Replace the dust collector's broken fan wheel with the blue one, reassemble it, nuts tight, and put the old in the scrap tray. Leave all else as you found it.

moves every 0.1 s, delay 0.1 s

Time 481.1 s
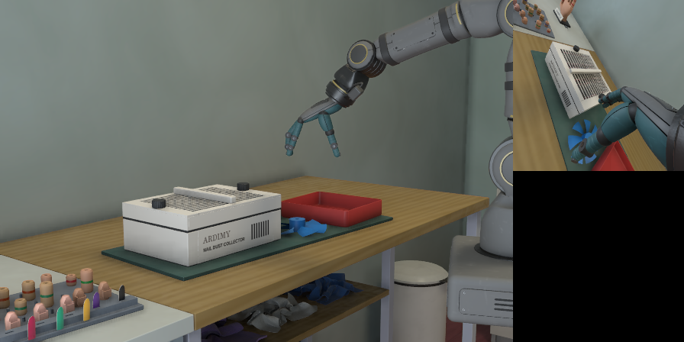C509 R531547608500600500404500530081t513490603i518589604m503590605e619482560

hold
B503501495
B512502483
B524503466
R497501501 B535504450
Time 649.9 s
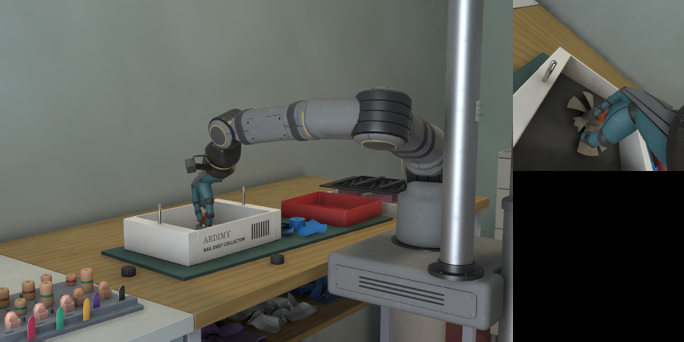C509 R475579596499600500456499590022t513512604i513557605m505536563e551524526

R507500498i499508500
R508500500i499507500
R509500501i499507500
R509500503i499507500
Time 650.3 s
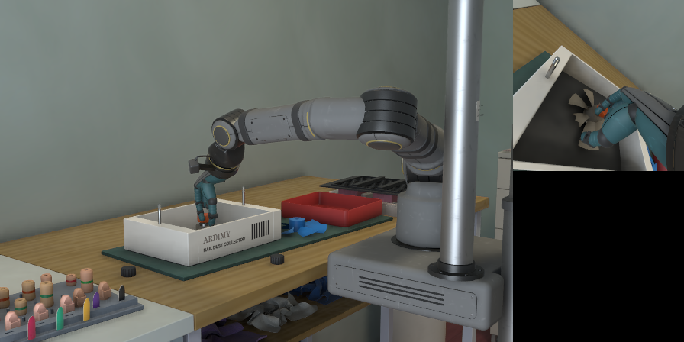C509 R476579595499600500456499590025t513512604i513563605m505536563e552523524

R509500504
R508500506i498508500
R508500507
R506500508i498509500
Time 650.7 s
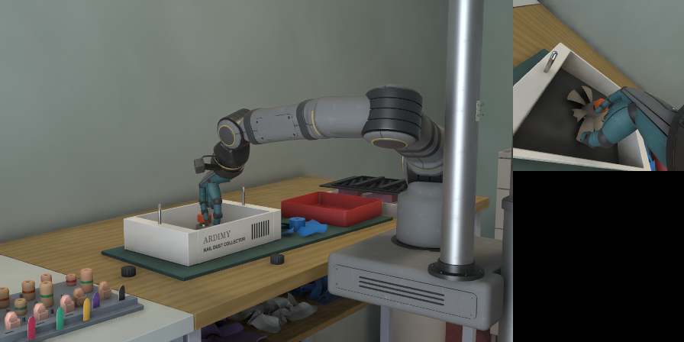C509 R479579595499600501456499590025t513512604i513563605m505536563e554523524

R505501510
R503501510i499510501
R501501511i499511501
R499501511
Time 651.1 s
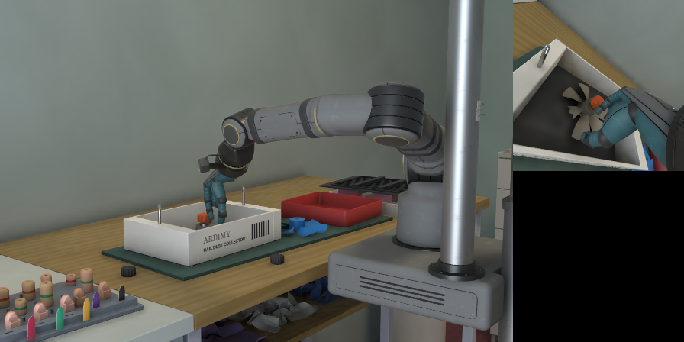C509 R481579596500600501456499590025t513512604i512563605m505536563e555522524

R498501511i500512500
R496501510i500513500
R495501508i501513499
R494500507
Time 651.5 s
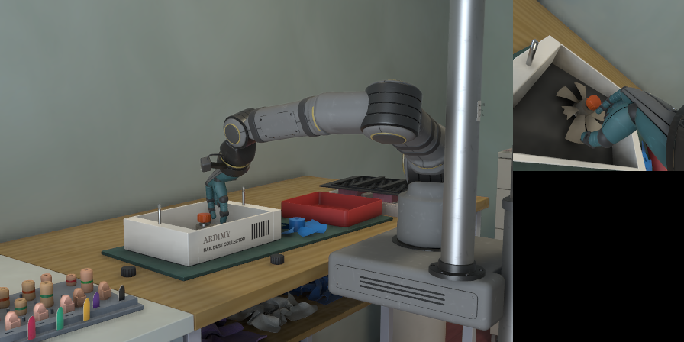C509 R482579599500600501457499590027t513512604i511567606m505536563e553521525

R494500506i503505499
R494499506i503500500
R497500510i502497500
R498500514i501494501
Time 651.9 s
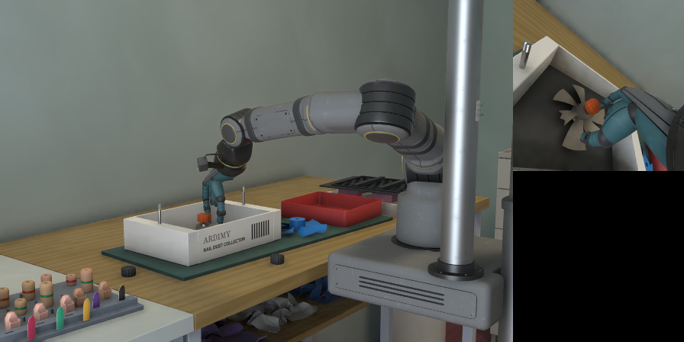C509 R480579601500600500457499590032t513512604i512577605m505536563e551521526

R490500513i501494501
R482499510i500494500
R482499506i499495500
R488500503
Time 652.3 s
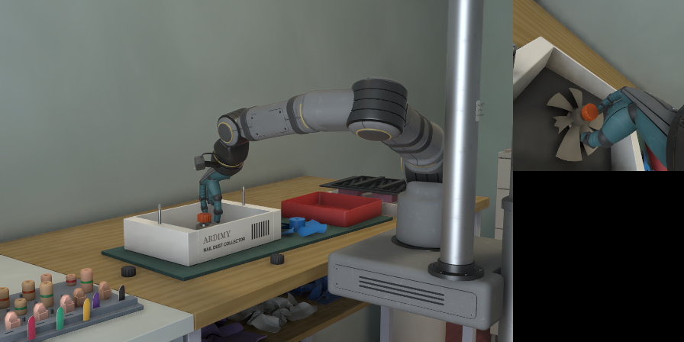C509 R477579604500600500457500590029t513512604i514570605m505536563e548520529

hold
R498500501
hold
hold
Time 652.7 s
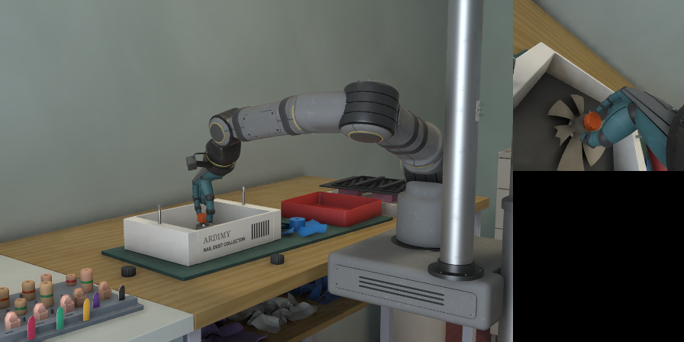C509 R474579605500600500456500590027t513512604i513567605m505536563e546521530

hold
R500500501t500502500i500497500
R500501501t500504500i500495500
Rt500504500i500495500
Rt500504500i500495500
Rt500504500i500495500
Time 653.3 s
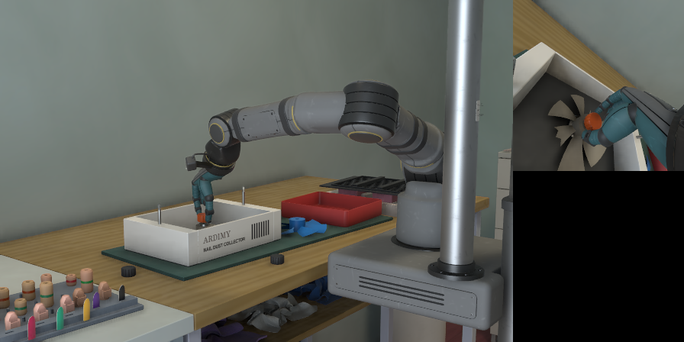C509 R474579605500600500456500590021t513515604i513562605m505536563e546521530

Rt500504500i500494500
Rt500504500i500494500
Rt500504500i500499500
Rt500504500
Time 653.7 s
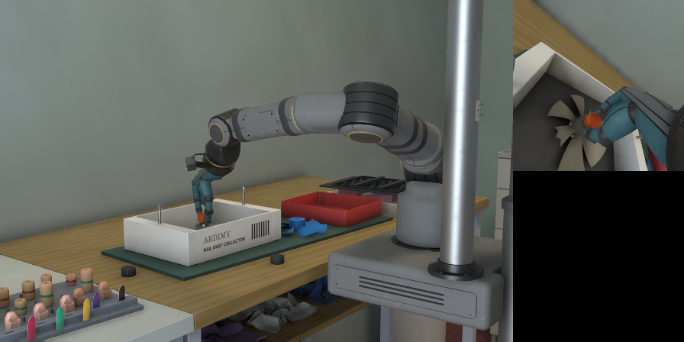C509 R474579605500600500457499590015t513519605i512558606m505536563e546521530

R500499501500499500500t500501500i501495499
R500499501500491500500t500506499i501489498m500500498
R500498501500480500500t501511497i502484496m500500497
R501497501499467500500t501513496i502484495e512453525
R501497501499457500500t501514496i503484495m500500497
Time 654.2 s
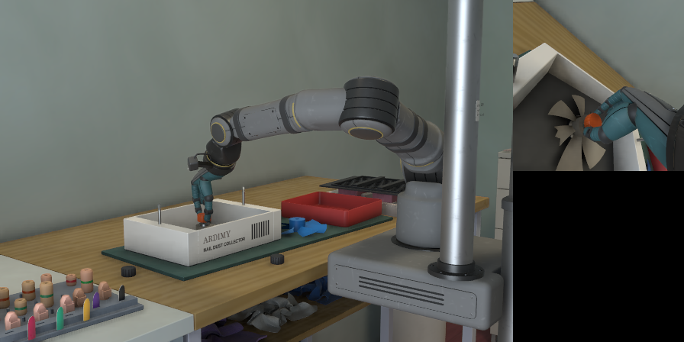C509 R474579605500600500450499587013t513521605i513556606m505536561e547519531

R501498501499450500500m500500497
R501498501500446500500i502484495
R501498500501443500500m500500497
R500496500501442501500
